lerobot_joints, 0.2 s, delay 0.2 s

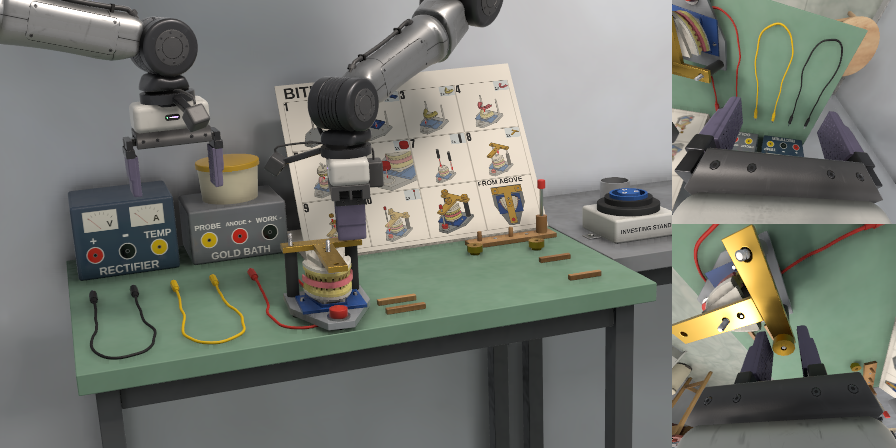R joints 22 14 -127 97 10 -73 -133, 3 -46 954, 0 0 -100, 97 -24 0, 33. L joints -24 47 -70 125 -9 -74 79, -7 190 1053, 0 0 -100, 0 100 0, 94. Torso joints 746. Base. Camera -1326 369 1337, 93 -27 -26, -30 -95 -6
{"right_j1.pos": 22.2, "right_j2.pos": 14.1, "right_j3.pos": -126.9, "right_j4.pos": 96.6, "right_j5.pos": 9.9, "right_j6.pos": -72.6, "right_j7.pos": -132.7, "right_grip.pos": 35, "left_j1.pos": -23.8, "left_j2.pos": 47.2, "left_j3.pos": -69.8, "left_j4.pos": 124.6, "left_j5.pos": -8.8, "left_j6.pos": -73.8, "left_j7.pos": 78.8, "left_grip.pos": 100, "t1.pos": 746.1, "forward.pos": 0.0, "left.pos": 0.0, "turn_left.pos": 0.0}

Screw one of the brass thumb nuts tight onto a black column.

{"right_j1.pos": 22.3, "right_j2.pos": 14.2, "right_j3.pos": -126.9, "right_j4.pos": 96.7, "right_j5.pos": 9.9, "right_j6.pos": -72.6, "right_j7.pos": -134.8, "right_grip.pos": 16, "left_j1.pos": -23.8, "left_j2.pos": 47.2, "left_j3.pos": -69.8, "left_j4.pos": 124.7, "left_j5.pos": -8.8, "left_j6.pos": -73.8, "left_j7.pos": 78.7, "left_grip.pos": 100, "t1.pos": 745.6, "forward.pos": 0.0, "left.pos": 0.1, "turn_left.pos": 0.0}
